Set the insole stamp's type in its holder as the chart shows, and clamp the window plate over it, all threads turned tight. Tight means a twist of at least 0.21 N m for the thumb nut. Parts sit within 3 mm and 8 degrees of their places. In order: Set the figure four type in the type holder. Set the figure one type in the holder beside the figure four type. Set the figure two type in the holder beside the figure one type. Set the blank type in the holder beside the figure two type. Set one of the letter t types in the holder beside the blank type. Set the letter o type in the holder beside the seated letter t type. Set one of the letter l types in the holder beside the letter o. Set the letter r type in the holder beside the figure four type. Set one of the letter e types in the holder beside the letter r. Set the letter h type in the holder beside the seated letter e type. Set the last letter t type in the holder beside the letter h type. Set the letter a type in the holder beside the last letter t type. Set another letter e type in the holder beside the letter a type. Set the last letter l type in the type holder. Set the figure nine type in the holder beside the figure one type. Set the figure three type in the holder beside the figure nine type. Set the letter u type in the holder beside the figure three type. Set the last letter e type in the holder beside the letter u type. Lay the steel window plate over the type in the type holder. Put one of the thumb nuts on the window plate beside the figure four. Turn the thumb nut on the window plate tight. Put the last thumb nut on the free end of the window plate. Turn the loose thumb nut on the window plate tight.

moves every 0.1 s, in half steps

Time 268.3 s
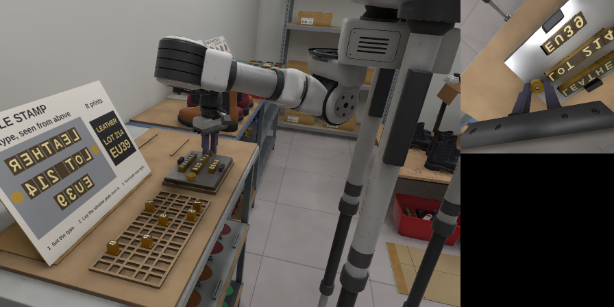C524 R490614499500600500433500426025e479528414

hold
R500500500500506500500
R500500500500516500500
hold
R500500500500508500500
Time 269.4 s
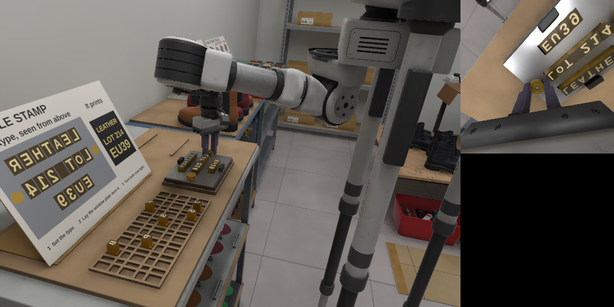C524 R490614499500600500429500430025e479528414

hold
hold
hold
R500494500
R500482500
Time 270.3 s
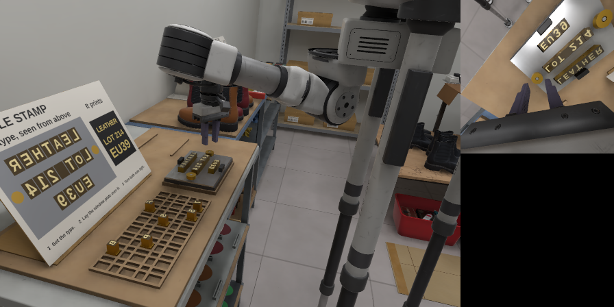C524 R490602499500600500428500431031e482522412

R499476498
R500492500
hold
R500500500
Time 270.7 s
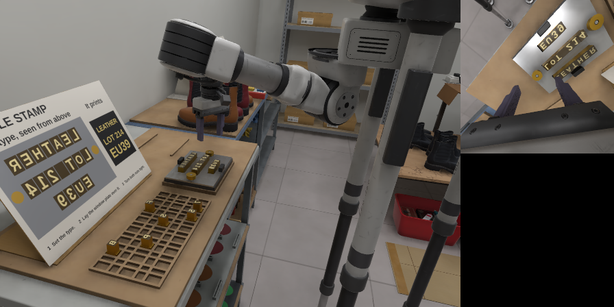C524 R490599499500600500428500431070e482521411

hold
R500500500
hold
hold
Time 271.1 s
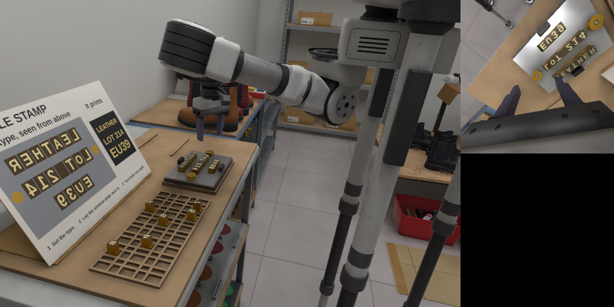C524 R490599499500600500428500431070e482521411

hold
hold
hold
hold
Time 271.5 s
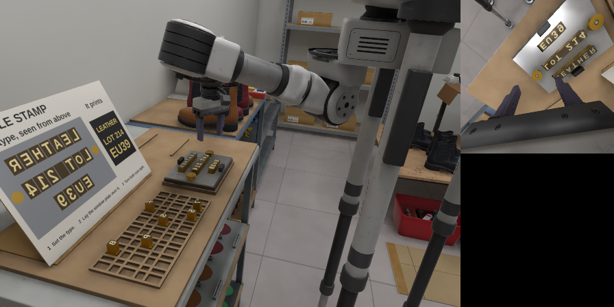C524 R490599499500600500428500431070e482521411

done
